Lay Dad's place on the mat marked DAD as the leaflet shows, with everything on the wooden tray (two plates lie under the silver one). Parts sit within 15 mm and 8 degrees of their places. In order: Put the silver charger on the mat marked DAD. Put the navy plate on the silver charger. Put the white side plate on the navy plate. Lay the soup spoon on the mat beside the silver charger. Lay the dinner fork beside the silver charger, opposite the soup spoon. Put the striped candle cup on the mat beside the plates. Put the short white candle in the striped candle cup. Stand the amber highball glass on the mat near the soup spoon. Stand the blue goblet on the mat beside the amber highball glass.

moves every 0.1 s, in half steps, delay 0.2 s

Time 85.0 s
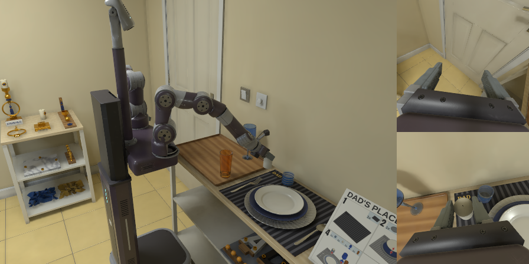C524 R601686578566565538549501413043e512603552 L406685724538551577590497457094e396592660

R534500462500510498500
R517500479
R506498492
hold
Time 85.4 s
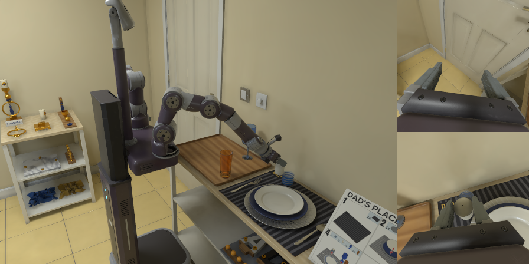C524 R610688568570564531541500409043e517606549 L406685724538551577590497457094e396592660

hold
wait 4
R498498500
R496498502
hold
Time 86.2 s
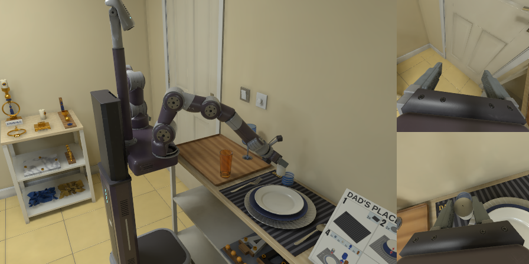C524 R611688568570564531541500409043e517606549 L406685724538551577590497457094e396591660

hold
hold
hold
R518500507
R537500516
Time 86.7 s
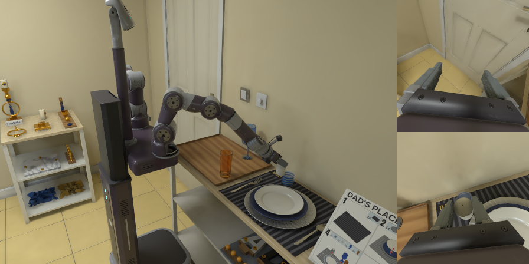C524 R610688568570564531541500409043e517606549 L406685724538551577590497457094e396591660

R549502521
R551502523
R539508518
R524514509
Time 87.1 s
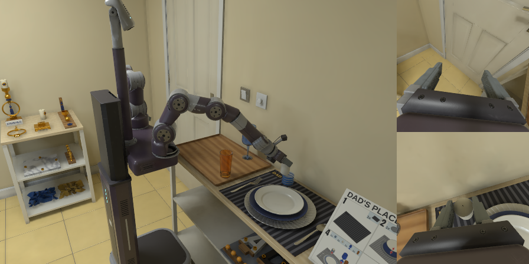C524 R620689572570565531541500409043e524608552 L406685724538551577590497457094e396592660

R508518502
R500518500
R498512500
hold
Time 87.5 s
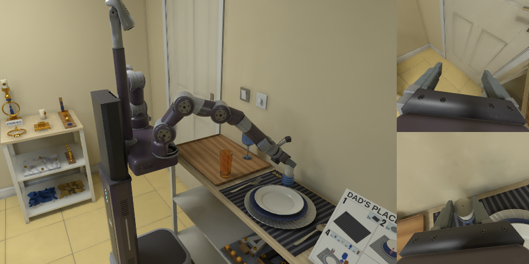C524 R623693574570564531541500409043e527613552 L406685724538551577590497457094e396591660

hold
hold
R498510500
R498524500
R498534500
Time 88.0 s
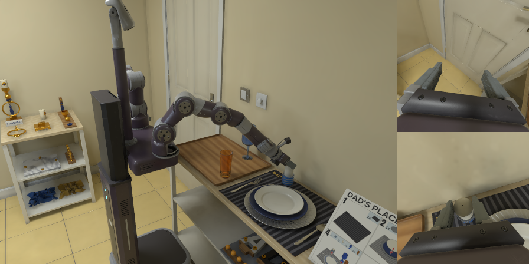C524 R623694574570564531541500409043e527614552 L406685724538551577590497457094e396591660

R498534498
R498530498
R498524498
R498514500
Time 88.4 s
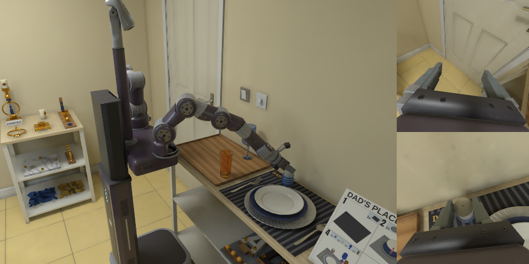C524 R623701574570564531541500409043e528621552 L406685724538551577590497457094e396591660

R498504500500500500513
hold
hold
hold
hold
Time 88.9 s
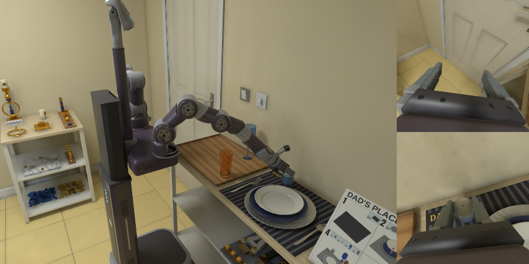C524 R623704574570564531541500409043e528623552 L406685724538551577590497457094e396592660

hold
hold
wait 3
R492480496
R482460493
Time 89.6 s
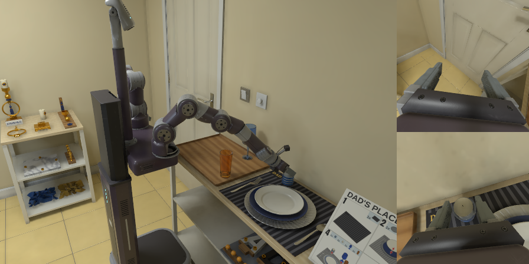C524 R623703574570564531541500409056e528623552 L406685724538551577590497457094e396592660

R468442492
R458436498500498500536
R439442515500494502500
R422454536500490504500
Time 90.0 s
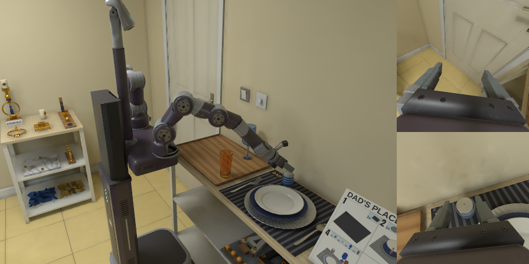C524 R617693573570564531541500409071e523612552 L406685724538551577590497457094e396592660

R407460553500486504500
R396464562498482504500
R392464566498480504500
R390464566500478504500e433444512 Le500500498
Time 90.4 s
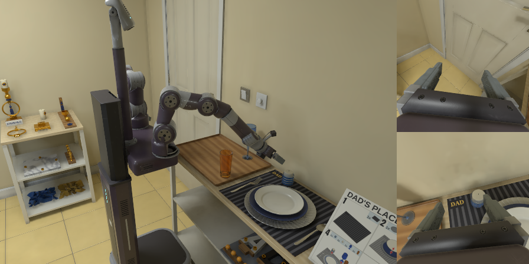C524 R599684582566566537549499413092e509601554 L406685724538551577590497457094e396591660

R392466566500476504500
R392466566500476504500
R390466566498474504500
R390466566498472504500
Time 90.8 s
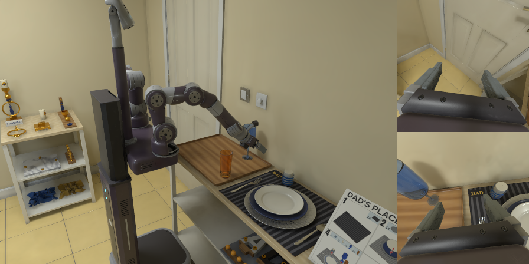C524 R577676596559567545562499421092e494590557 L406685724538551577590497457094e396592660

R392466564498472504500
R398466562500472502500
R411470555500472502500
R425474544500476504500
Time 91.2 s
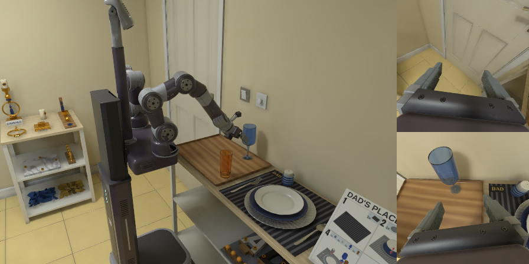C524 R554669609548569554575499434092e485577559 L406685724538551577590497457094e396592660

R444482533500482504500
R463488522500486502500
R481494511
hold
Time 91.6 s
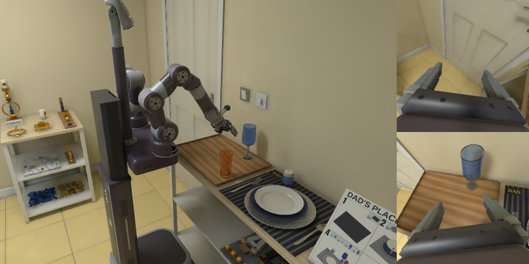C524 R542665616540570559583499444092e481571559 L406685724538551577590497457094e396592660

hold
hold
hold
hold
hold
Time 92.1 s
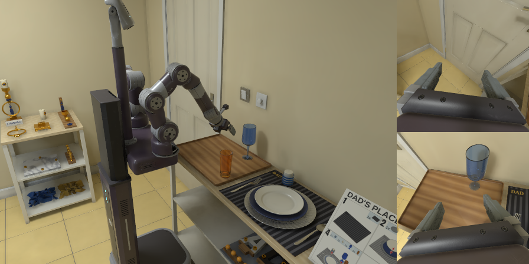C524 R541665617539570560584500445092e481570559 L406685724538551577590497457094e396592660

R502502498
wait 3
B500497500
B500488500
B500474500
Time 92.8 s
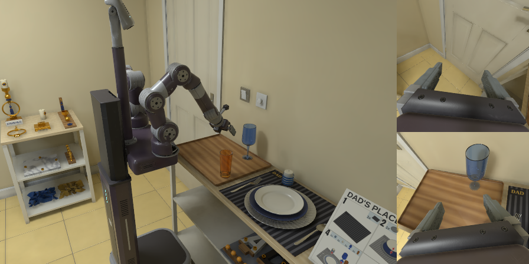C524 R541665617539570560584500445092e482571559 L406685724538551577590497457094e396592660

B500461500
B500451500
B500442499
B500437499
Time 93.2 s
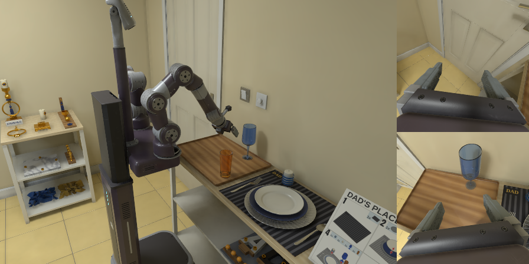C524 R548665607539570560584500445092e490571547 L412685714538551577590497457094e404591647

B500436500
B500437500
B500442500
B500450500
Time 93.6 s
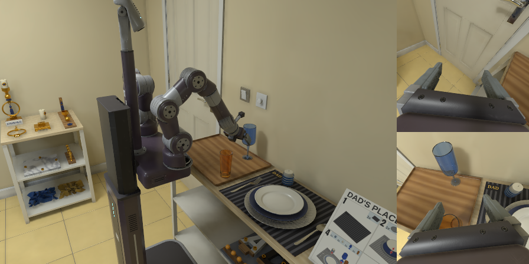C524 R562665584539570560584500445092e504571524 L426685692538551577590497457094e418592625

R498498502 B501461500
B501473500
B500486500
hold
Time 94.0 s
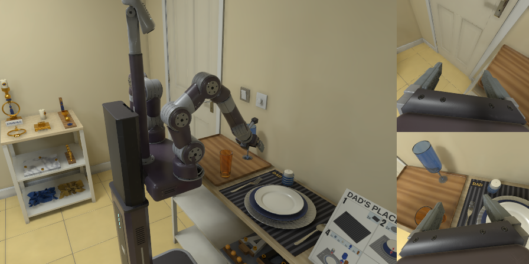C524 R573665566539570560584500445092e513571509 L437684674538551577590498457094e427592610

hold
hold
hold
hold
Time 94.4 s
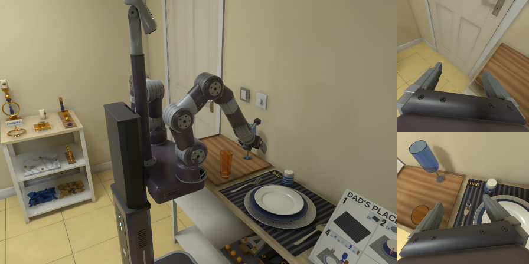C524 R573665566539570560584500445092e513571508 L437685674538551577590497457094e428592609

R486506507500494500500
R463512520500488500500e501498510
R442518535500482502500
R428522544498476502500
